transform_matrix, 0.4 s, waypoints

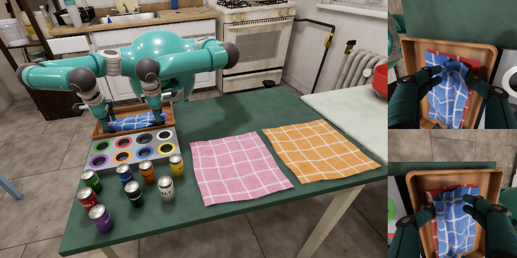R 448 -239 38, -35 0 -94, -94 -1 35, 40, tips 0 -29 146, 12 28 147, -12 28 147. L 454 -53 40, -34 -1 -94, 94 1 -34, 38, tips 0 28 145, 12 -27 146, -12 -27 146. Base. Camera 1132 -19 480, -78 12 -61, 20 98 -6
right matrix: 0.007 -0.936 -0.353 0.448 -1.000 -0.007 -0.001 -0.239 -0.002 0.353 -0.936 0.038; gripper: 0.040; thumb: 0.000 -0.029 0.146; index: 0.012 0.028 0.147; middle: -0.012 0.028 0.147
left matrix: -0.013 0.941 -0.339 0.454 1.000 0.012 -0.006 -0.053 -0.001 -0.339 -0.941 0.040; gripper: 0.038; thumb: 0.000 0.028 0.145; index: 0.012 -0.027 0.146; middle: -0.012 -0.027 0.146
base: 0.000 0.000 0.000

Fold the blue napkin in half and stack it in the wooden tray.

right matrix: 0.007 -0.936 -0.353 0.452 -1.000 -0.007 0.000 -0.238 -0.002 0.353 -0.936 0.041; gripper: 0.042; thumb: 0.000 -0.030 0.145; index: 0.012 0.029 0.147; middle: -0.012 0.029 0.147
left matrix: -0.013 0.941 -0.339 0.458 1.000 0.012 -0.006 -0.052 -0.001 -0.339 -0.941 0.043; gripper: 0.042; thumb: 0.000 0.030 0.145; index: 0.012 -0.029 0.146; middle: -0.012 -0.029 0.146
